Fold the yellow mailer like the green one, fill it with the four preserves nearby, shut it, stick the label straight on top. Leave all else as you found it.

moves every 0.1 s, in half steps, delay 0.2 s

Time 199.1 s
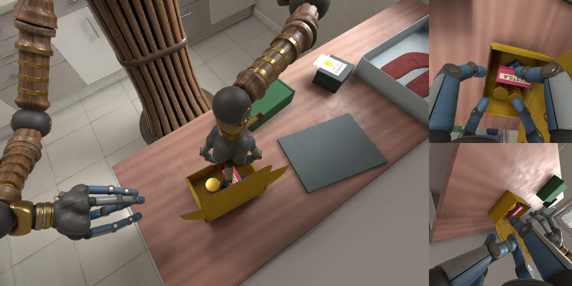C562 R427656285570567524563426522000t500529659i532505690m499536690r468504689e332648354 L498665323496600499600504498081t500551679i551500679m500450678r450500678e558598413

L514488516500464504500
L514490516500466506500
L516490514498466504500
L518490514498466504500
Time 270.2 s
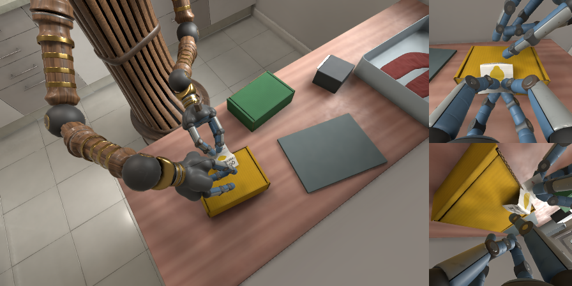C562 R492666305559578520568438540000t500526661i534504690m499535690r468503690e368639349 L485678337542540418450435443008t500515677i515500677m500487677r487501677e452677495

Lt500500501i499500500m500501500r501499500
L500498504t500501500
hold
R494492494 L500492502498502500500t500499500
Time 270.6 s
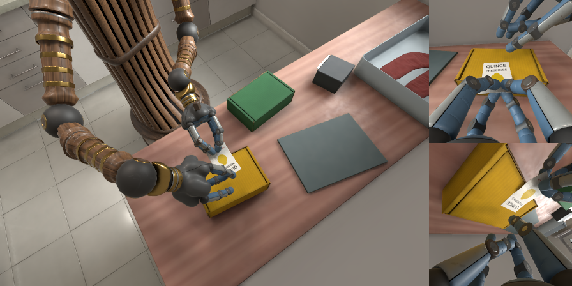C562 R491665304559578520568438540000t500526661i532505690m499535690r468503690e368639348 L485678337542539418450435443007t500514677i514500676m500488677r488501676e452678496

R481482476 L504476500498508498500t500499500
R473474461 L508462498496512498500
R469472455 L510458494494512498500t500499499i498500499m500502499r503500499
R469472455498502500500 L510460488494508498500i499500499r502500499
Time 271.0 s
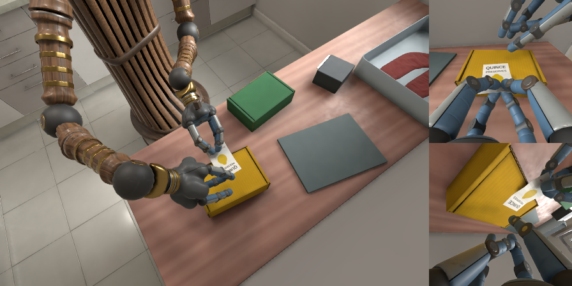C562 R489663300559578520568438540000t500526661i532505690m499535690r468503690e368636347 L486674337539538416447435446007t500514677i514500677m500488677r487500677e453678496

R469472455 L510460480492504496500r502500499
R473474463e498470482 L509464472492502496500t500499500m500502499
R486486482 L513478468
R496496498 L515486464
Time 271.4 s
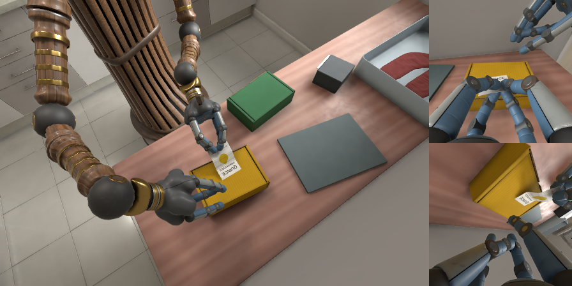C562 R482657289559578519568439540000t500526661i532505690m499535690r468503690e366630343 L488666332536533412443433452007t500514677i513500676m500488677r488500677e456676492

L517492460498500500500
L515494464i499500500
L508496484i498500500m499503499r503500499
Li499500500r502500499
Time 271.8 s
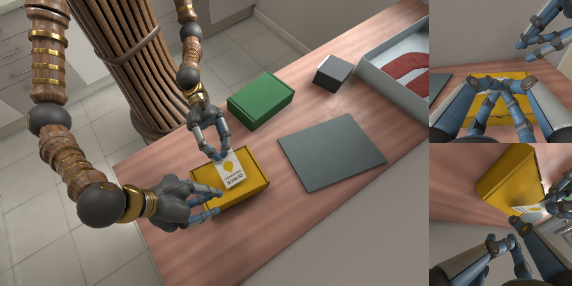C562 R481656287559578519568439540000t500526661i532505690m499535690r468503690e366630343 L491664324536531412443433453007t500514677i513500676m500488677r488500677e457672486

L500496504m500502499
hold
L498498502500502500500
L496502500500508500500
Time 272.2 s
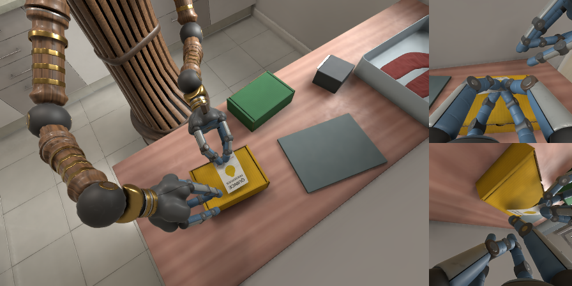C562 R481656287559578519568439540000t500526661i532505690m499535690r468503690e366630343 L492663322536531412443433453007t500514677i513500677m500488677r488500677e458671484

L496504498500512500500m499502499
L498506500500510500500
L498510502500508500500
L498516504
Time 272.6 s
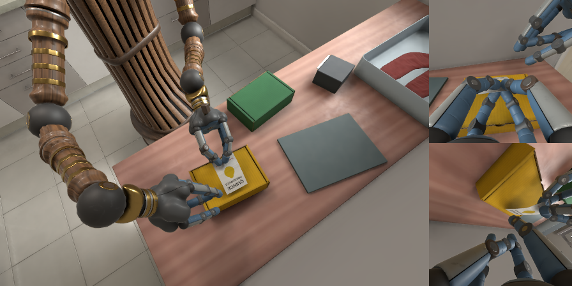C562 R481656287559578519568439540000t500526661i532505690m499535690r468503690e366630343 L491664321530531410440433457007t500514677i513500676m500488677r488500677e460671485

R512502508 L498516506
R549512523 L496518510
R575522536 L496520512
R581528536 L496520512
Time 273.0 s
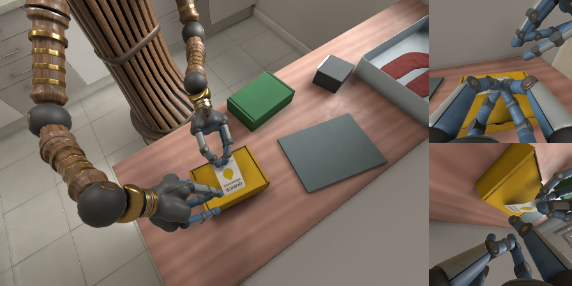C562 R483657288559578519568439540000t500526661i532505690m499535690r468503690e369630343 L491668321528531409439433458007t500514677i513500676m500488677r488500677e460672487

R565530526500502500500 L496516510
R538534517e526506505
R518538510
R504540506 L498498502
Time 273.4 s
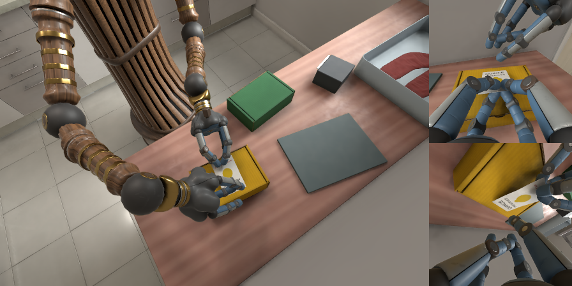C562 R499664295559578519569439539000t500526661i532505690m499535690r468503690e378632344 L491672323528531409439433458007t500514677i513500676m500488677r488500677e459673489

R500540504
R498534504 Lm499501499
R500524504
R498518504 Lm500502499
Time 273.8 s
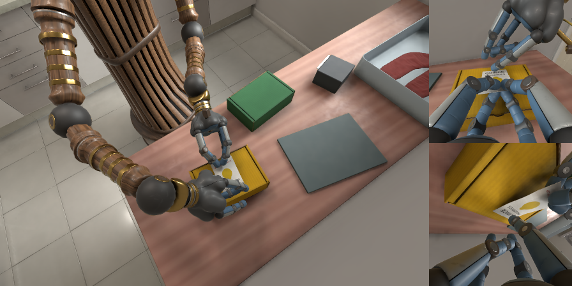C562 R501673295559578519569439539000t500526661i532505690m499535690r468503690e378635346 L490672323528531409439433458007t500514677i513500676m500488677r488500677e459673489

R498514504 Li499499499
R500510502 Lm500503499
Ri503494501
hold
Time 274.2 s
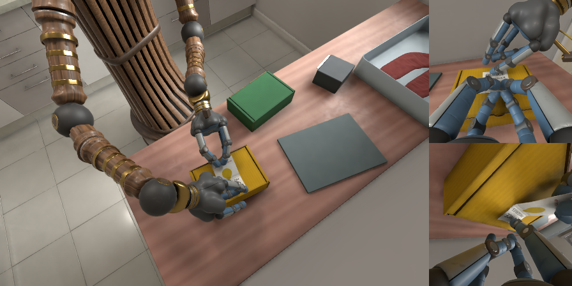C562 R500676296560578519568438539000t500526661i530513688m499535690r468503690e379637347 L490672323528531409439433458008t500514677i513500676m500487678r488500677e459673488

R500506504i504492502
Ri504490502 Li499500500m500502500r501500500
Ri505489502 Li499500500m500501500r501500500
Ri506487502 Lt500501500i501500500m500499500r499500500
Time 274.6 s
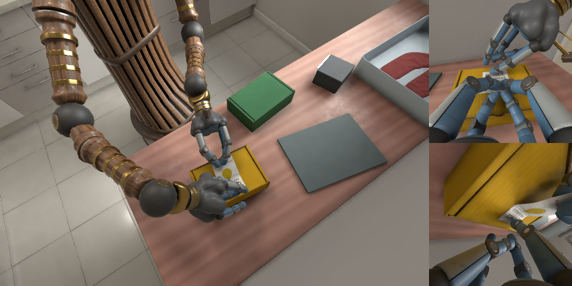C562 R500676295560578520568438539000t500526661i529514688m499535690r468503690e379637347 L490672323528531409439433458007t500514678i513500676m500487678r488500677e459673488

Ri506486502 Lt500502500i502500500m500498500r498500500
Ri507485502 Lt500503500i503500500m500497500r497500500
Ri507484502 Lt500503500i504500500m500496500r497500500
Ri508483502 Lt500503500m500495500r497500500
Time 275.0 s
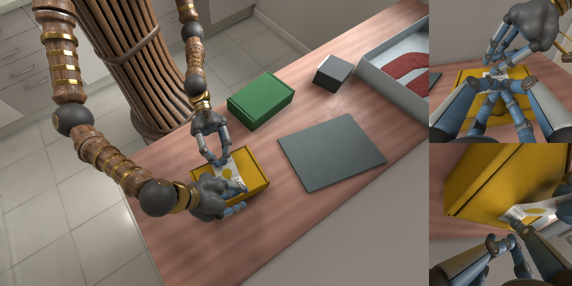C562 R501676296560578520568438539000t500526661i529513688m499535690r468503690e379637347 L490672323528531409439433458009t500515678i514500676m500487678r487500677e459673489

Ri508482502 Li501500500m501495500
Ri508481502 Lm502495501r498500500
Ri507481502 Lt500501500
Ri507480502 L500498504m502496501
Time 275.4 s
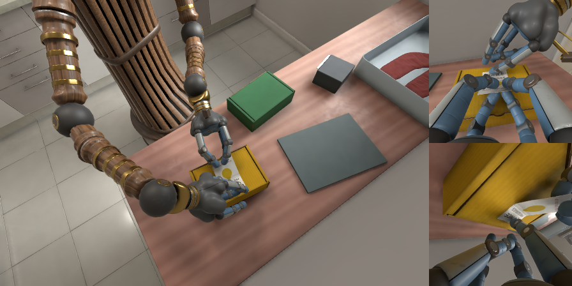C562 R501676296560578520568438538000t500526661i530512688m499535690r468503690e379637347 L490672323528531409439433458016t500519677i517500676m498483677r483500677e459673488

Ri507479502 L498498508
Ri507478502 L496498512m502497501
Ri508477502 L496498512
Ri508476502 L496498514m502501500
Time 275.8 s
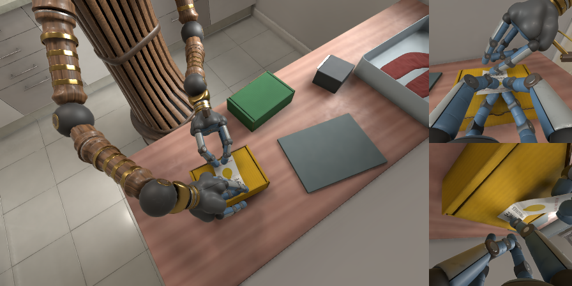C562 R501676296560577520568437538000t500526661i530511689m499535690r468503690e379637347 L490672324528531409439433458021t500519677i517500676m499479678r483500677e458674489

Ri508475502 L496498516m501503499
Ri508474501 L494498514m500505498
Ri505473500 L494498512i501500501m499502499r498500501
Ri509474500 L494498510t500502501i503500502m499500500r497500501
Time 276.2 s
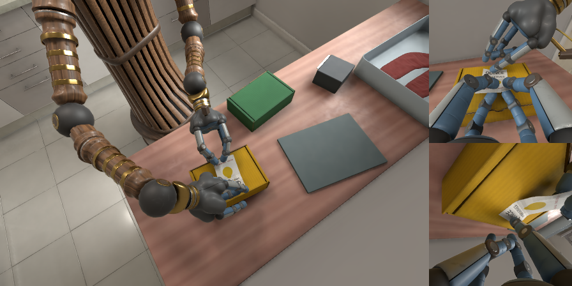C562 R501676296560577520568437538000t500526661i531510690m499535690r468503690e379637347 L489672326528531409439433458022t500519677i517500676m501478679r483500677e458675491

L496498512i504500502m499498501r497500501
Ri511475500 L498500510r497500501
hold
Ri512475500
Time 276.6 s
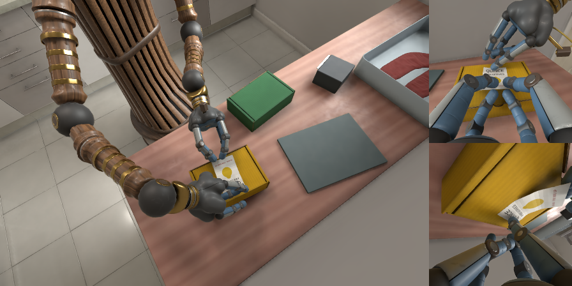C562 R501675296560577520568437538000t500526661i530506689m499535690r468503690e379637347 L488672329528531409439433458022t500521678i520500678m500480678r480500678e457676494

Ri512475500 Li501500500
Ri513475500 L498498502
Ri513474499
L496498498
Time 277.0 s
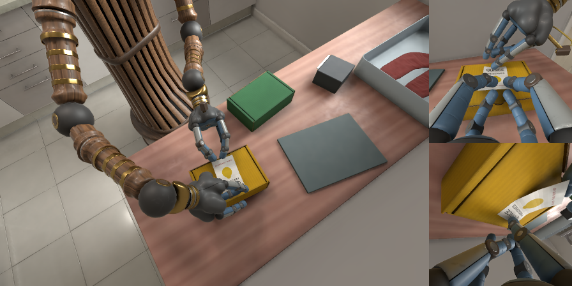C562 R501675296560577520568437538000t500526661i530506690m499535690r468503690e379636347 L488672329528531409439433458023t500521678i521500678m500479679r479500679e457676494

Ri513474498 L492498496
Ri509475498 L492498496
Ri510475499 L494498498
Ri509474500 L496498500
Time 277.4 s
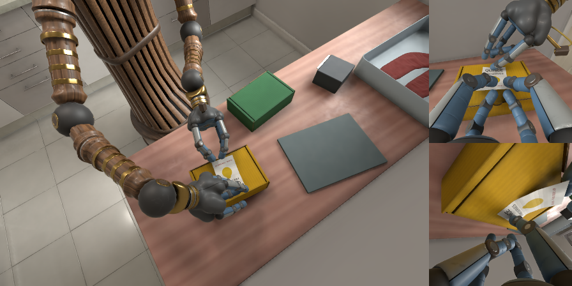C562 R501675296560577520568437538000t500526661i533506688m499535690r468503690e379636347 L487672328528531409439433458023t500521678i521500678m500479679r479500679e457676493

Ri508474501
hold
Ri507474502
hold
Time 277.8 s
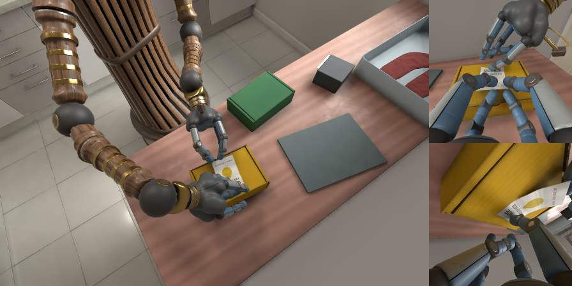C562 R501675296560577520568437538000t500526661i534505687m499535690r468503690e379637347 L486672328528531409439433458023t500521678i521500678m500479679r479500679e456676493

Ri507474502
Ri506474501 L500502502
L500502500
Ri506474500
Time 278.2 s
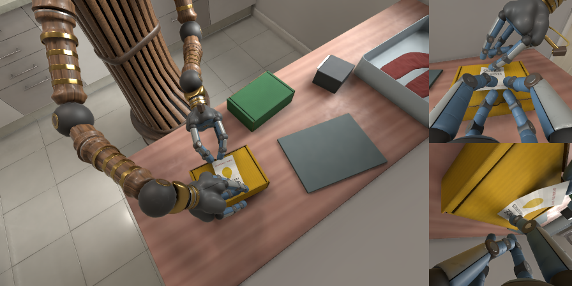C562 R501675296560577520568437537000t500526661i533505689m499535690r468503690e379636347 L486672328528531409439433458023t500521678i521500678m500479679r479500679e456676493

Ri506474500
Ri505474500
hold
R498514502 L506500502500496500500
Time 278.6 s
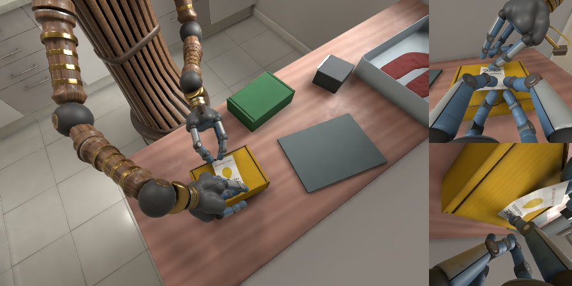C562 R501675296560577521568437537000t500526661i532505689m499535690r468503690e379636347 L486672328528531409439433458023t500521678i521500678m500479679r479500679e456676493

R498512502 L512500502500494500500
R498510502i506474500 L514500500500494500500
R498508500 L514500498500494500500
L512500496
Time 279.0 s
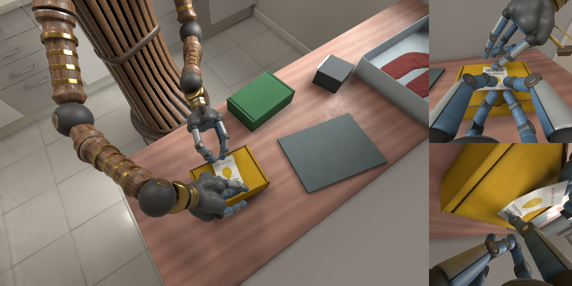C562 R501675296560577520568437538000t500526661i532504689m499535690r468503690e379636347 L489673328531531410440433456023t500521678i521500678m500479679r479500679e456675492

R496510502i506477500 L512502496m500499500
Ri506478500 L510502498
Ri506480500
Ri507481500 L502502500m500497501r499498500
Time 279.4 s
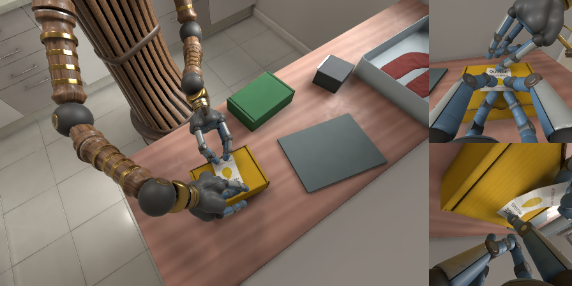C562 R501674296560577520568437538000t500526661i532501690m499535690r468503690e379636347 L491673327533531411441433455022t500521678i521500678m500480678r479501679e457674490

Ri507482500
Ri507482501
R498510502i507483501 L502500500m499496501r498497501
R498508502i507484501 L504500496
R498506502i509485501 L504498496m499496501
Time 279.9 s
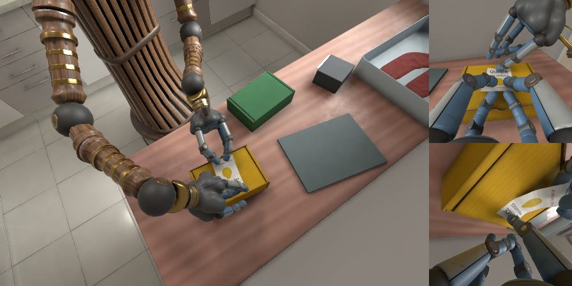C562 R501674296560577520568437538000t500526661i532501690m499535690r468503690e379636347 L491673326533531411441433455022t500521678i521500678m501480678r479501678e457674490

R498504502i508486501 L504498496498498500500m498497502r498498501
R498504502i509487501 Lr498498501
Ri508488501 L500498500
Ri509489501 Lt500499501i499500501m499501501r500500501
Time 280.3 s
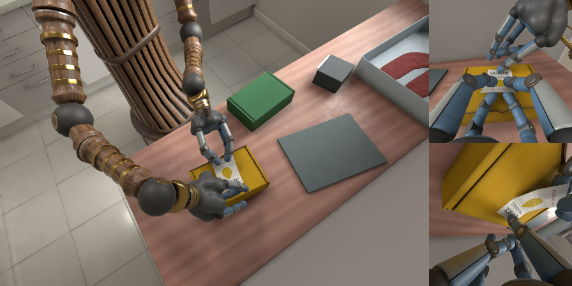C562 R501674296560578520568438538000t500526661i532500690m499535690r468503690e379636347 L492672325533531411442433454024t500521678i521500678m500477679r479499679e457674489

Lt500496500i496500500m500506499r505501500
Ri508490501 Lt500495500i495500500m500507499r506501500
Ri507491501 Lt500495500i494500500m500508499r507501499
Ri507492501 Lt500495500i495500500m500506499r506500499
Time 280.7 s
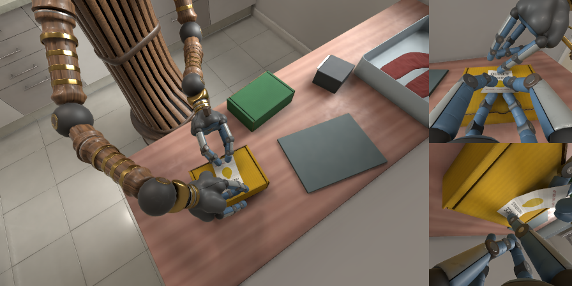C562 R501674295560578519568438538000t500526661i533500690m499535690r468503690e379636347 L492672325533531411442433455020t500519679i520500679m500480680r480499680e457674489

Ri506493501 Lt500495500i495500500m500506500r506500500
Ri506494501 Lt500495500i494500500m500506500r505500500
Ri506495500 Lt500495500i494500500m500505500r505500500
Ri508495501 Lt500500499i494500499m500507499r502500499
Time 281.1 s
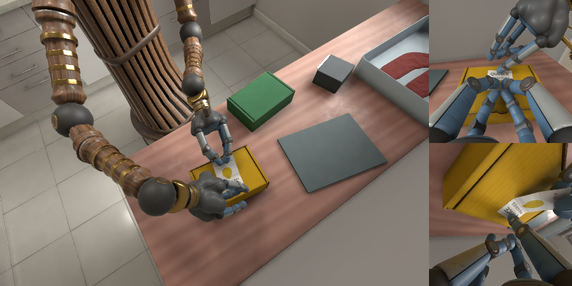C562 R501674295560578519568438538000t500526661i533501690m499535690r468503690e379636347 L492672325533531411442433455007t500513679i514500679m500487679r487500679e457674489

Ri508496501 Lt500496498i495500497m500506497r505500497
Ri505496500 Lt500493496i491500494m500510494r510500494
Ri504497500 Lt500490495i487499491m500514491r514500492
Lm500514491
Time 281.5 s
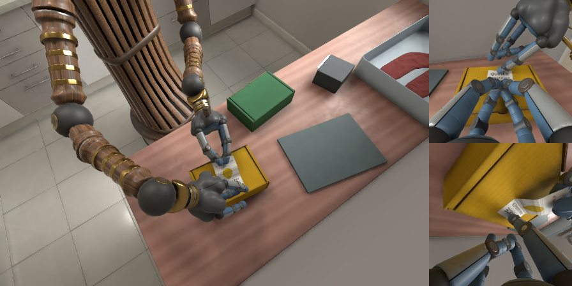C562 R500674295560578519568438539000t500526661i534502690m499535690r468503690e379636347 L492672325534531411442433455005t500513680i512501680m500488681r488500680e457674489

Ri503497500 Lt500494497i491500495m500510494r509500495
Ri499498499
Lr509500495
Ri500498500
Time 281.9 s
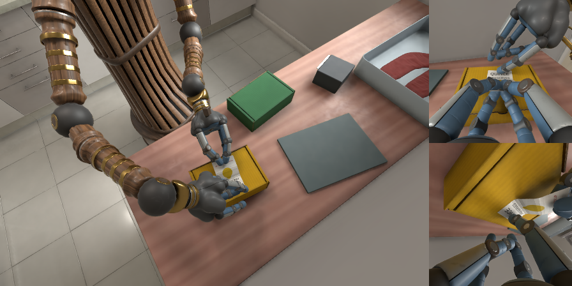C562 R500674295559578519569438539000t500526661i534503689m499535690r468503690e379636347 L492672325533531411442433455003t500511679i512500679m500489680r489500679e457674489

Ri501499501
hold
Ri501499501 L500498504
Ri497499500
Ri500499501
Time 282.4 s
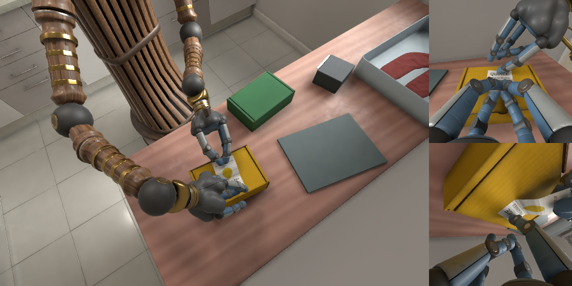C562 R500674295559578519569438539000t500526661i534504689m499535690r468503690e379636347 L492672325533531411442433455003t500511679i512500679m500489680r489500679e457674489

hold
Ri500499501
Ri501499501
hold
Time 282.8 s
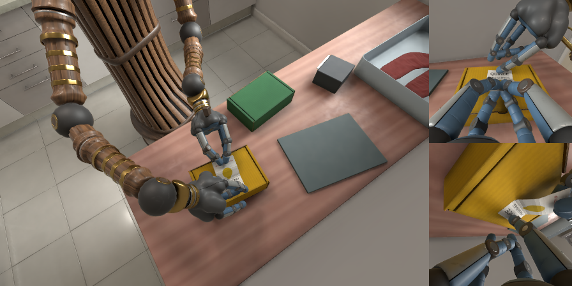C562 R500675295559578519569438539000t500526661i533505690m499535690r468503690e378636347 L492672325533531411442433455003t500511679i512500679m500489680r489500679e457674489

Ri497499499 L496496502500496500500
Ri495499499 L494496502500494500500
Ri503498500 L492498502500492500500
L494500502500492500500t500494496i492500495r510500494
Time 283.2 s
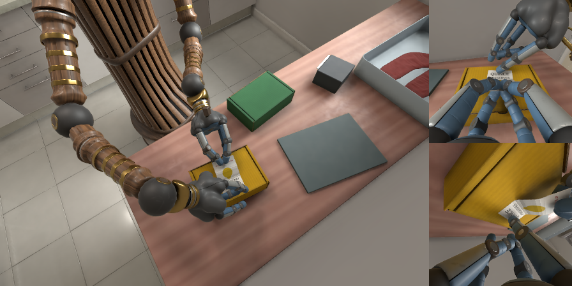C562 R501675296559578519569439539000t500526661i529505689m499535690r468503690e379636347 L491672325535531411442433454003t500511679i512500679m500489680r489500679e456674489

Ri509499501 L494498500500494500500
Ri509499501 L496498502500494500500
Ri510499501 L496498502
Ri510499501
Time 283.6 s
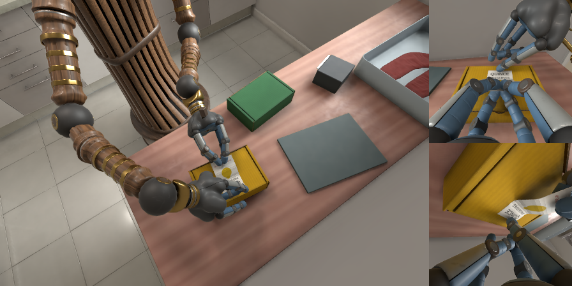C562 R501675296559578519569439539000t500526661i527505689m499535690r468503690e378636347 L491672325539531413445433451003t500511679i512500679m500489679r489500679e454673488

Ri511499501
Ri511499500
R498496504i512499500 Lt501493496i490500495m499512493r512500493
R498490508 Lt501492496i489500495m499513493r513500493
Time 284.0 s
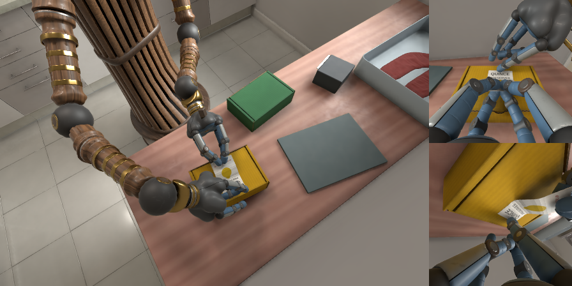C562 R501675295559578519569439539000t500526661i528505689m499535690r468503690e378636347 L491672325540531414445433450003t500511679i512500679m500489680r489500679e454673487

R498488510i506499499 Lt501493496i491500495m499512493r512500493
R496494510i501501501 Lt501494497i492500496m499510494r510500494
R496502510i500501502 Lt501494497
R496506508e498500498 Lt501494497
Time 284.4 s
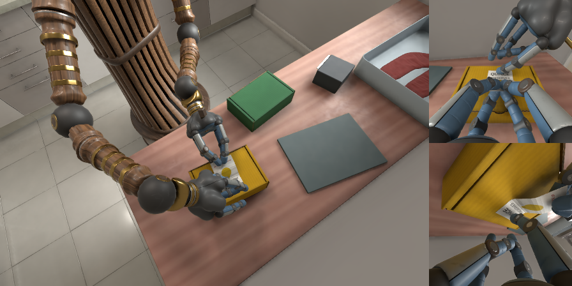C562 R500673297559578519569439539000t500526661i538504688m499535690r468503690e377637347 L490672325540531414445433450003t500511679i512500679m500489680r489500679e454673487

R498508506i493500500 Lt501494497i493500496e508498496
R498512504i496499499 Lt501494497
R500516504i493498499 Lt500496498i496500498m500506497r506500497
Ri495495499 L496498502t500499500i499500500m500501500r501500500
